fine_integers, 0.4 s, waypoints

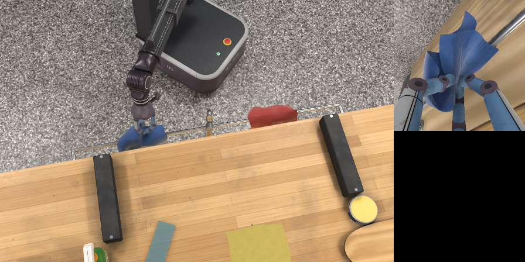R 314 -821 817, 26 -33 -91, 79 -47 39, 1, tips 0 -15 144, 5 0 145, -5 1 144. Camera 799 -1259 2419, -18 32 -93, 83 56 3
31385,-82147,81672,23786,13128,969,79,0,-1515,14435,518,-20,14463,-467,133,14395

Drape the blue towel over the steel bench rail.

31177,-81899,81425,24061,13269,960,1310,0,146,13515,-1894,-1125,12603,1772,-989,12649
